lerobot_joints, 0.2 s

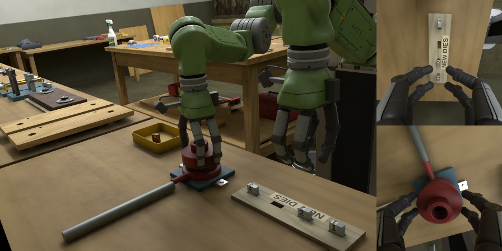R joints -23 5 50 48 134 129 -99, 526 -12 62, 0 0 -100, -26 -97 0, 86, tips 18 -51 146, 18 51 147, -18 51 147, -18 -51 147. L joints 8 -7 59 67 105 165 101, 497 256 129, 0 0 -100, -100 -7 0, 23, tips 18 19 146, 18 -20 146, -18 -19 147, -18 19 147. Torso joints 788. Base. Camera 927 588 389, -50 -80 -34, -82 56 -10
{"right_j1.pos": -22.7, "right_j2.pos": 5.4, "right_j3.pos": 49.9, "right_j4.pos": 47.8, "right_j5.pos": 133.6, "right_j6.pos": 128.8, "right_j7.pos": -98.5, "right_grip.pos": 68, "right_thumb_x.pos": 18.4, "right_thumb_y.pos": -50.5, "right_thumb_z.pos": 146.3, "right_index_x.pos": 18.4, "right_index_y.pos": 51.0, "right_index_z.pos": 146.5, "right_middle_x.pos": -18.4, "right_middle_y.pos": 50.8, "right_middle_z.pos": 146.5, "right_ring_x.pos": -18.4, "right_ring_y.pos": -50.6, "right_ring_z.pos": 146.9, "left_j1.pos": 8.1, "left_j2.pos": -7.2, "left_j3.pos": 58.5, "left_j4.pos": 66.7, "left_j5.pos": 105.3, "left_j6.pos": 164.7, "left_j7.pos": 101.2, "left_grip.pos": 18, "left_thumb_x.pos": 18.2, "left_thumb_y.pos": 19.4, "left_thumb_z.pos": 146.3, "left_index_x.pos": 18.4, "left_index_y.pos": -19.7, "left_index_z.pos": 146.1, "left_middle_x.pos": -18.4, "left_middle_y.pos": -18.7, "left_middle_z.pos": 146.7, "left_ring_x.pos": -18.4, "left_ring_y.pos": 18.9, "left_ring_z.pos": 146.7, "t1.pos": 787.7, "forward.pos": 0.0, "left.pos": 0.0, "turn_left.pos": 0.0}

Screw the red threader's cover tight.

{"right_j1.pos": -22.7, "right_j2.pos": 4.3, "right_j3.pos": 53.1, "right_j4.pos": 43.6, "right_j5.pos": 135.7, "right_j6.pos": 125.6, "right_j7.pos": -111.8, "right_grip.pos": 58, "right_thumb_x.pos": 18.4, "right_thumb_y.pos": -42.0, "right_thumb_z.pos": 146.3, "right_index_x.pos": 18.4, "right_index_y.pos": 42.0, "right_index_z.pos": 146.5, "right_middle_x.pos": -18.4, "right_middle_y.pos": 41.8, "right_middle_z.pos": 146.5, "right_ring_x.pos": -18.4, "right_ring_y.pos": -42.1, "right_ring_z.pos": 146.9, "left_j1.pos": 8.1, "left_j2.pos": -6.3, "left_j3.pos": 55.8, "left_j4.pos": 68.6, "left_j5.pos": 105.0, "left_j6.pos": 165.0, "left_j7.pos": 100.9, "left_grip.pos": 18, "left_thumb_x.pos": 18.2, "left_thumb_y.pos": 20.0, "left_thumb_z.pos": 146.1, "left_index_x.pos": 18.4, "left_index_y.pos": -19.6, "left_index_z.pos": 146.2, "left_middle_x.pos": -18.4, "left_middle_y.pos": -19.0, "left_middle_z.pos": 146.8, "left_ring_x.pos": -18.4, "left_ring_y.pos": 19.0, "left_ring_z.pos": 146.8, "t1.pos": 792.5, "forward.pos": -0.1, "left.pos": 0.0, "turn_left.pos": 0.0}
